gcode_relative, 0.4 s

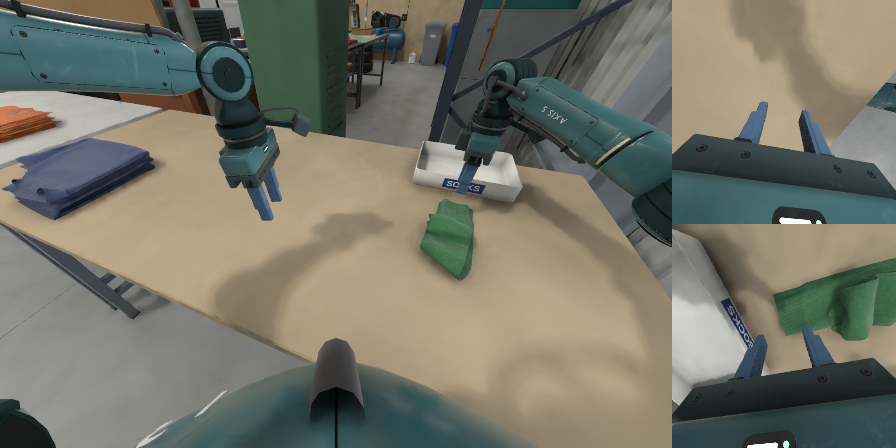R 580 -299 73, -2 2 -100, -90 44 3, 50. L 452 121 108, -1 -10 -99, -100 10 0, 45. Base. Head 0 43. Camera 112 0 376, 73 0 -68, 0 -100 0

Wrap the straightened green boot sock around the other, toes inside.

T1 G91 G1 X-0.5 Y-0.9 Z-6.5 A0.1 B0.3 C0.2 S46.4
